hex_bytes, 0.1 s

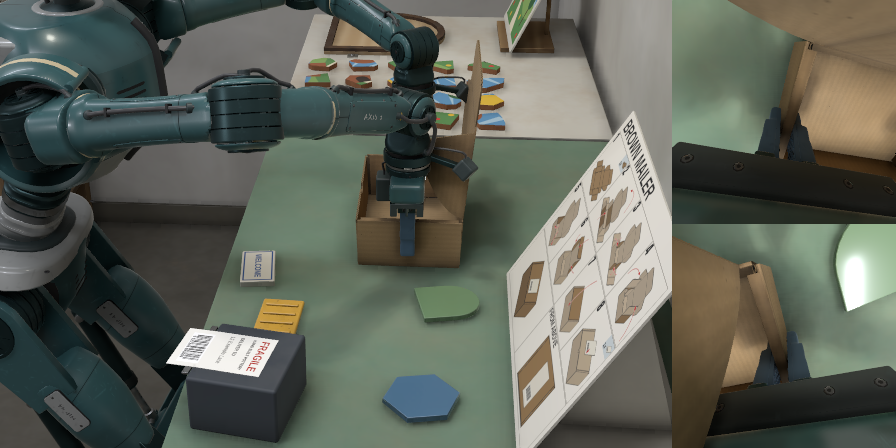R 98 779 1391, 2 100 -2, -9 -1 -100, 9. L 117 765 1615, 0 100 -4, -8 -4 -100, 10. Base. Camera 814, 0 47 88, 100 1 0

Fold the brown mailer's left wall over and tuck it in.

800800800800800800FFF8097FA81983A81A801F01800800800
